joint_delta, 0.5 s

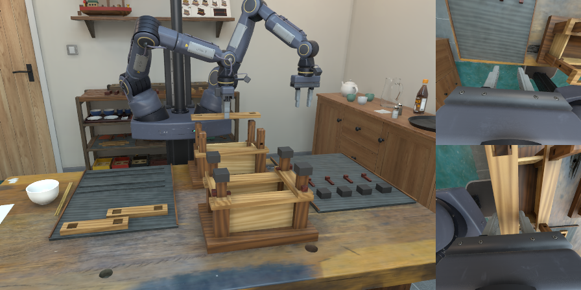R joints -30 60 48 94 -51 72 8, 275 173 246, 0 -1 -100, 100 0 0, 43. L joints 34 5 -12 102 -15 58 -39, 296 504 281, 0 0 -100, 0 -100 0, 40. Torso joints 567. Base. Camera 1521 -78 562, -93 16 -34, 17 98 0

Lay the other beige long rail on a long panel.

R499507495502495492499490 L500500500500500500499500 B500500500
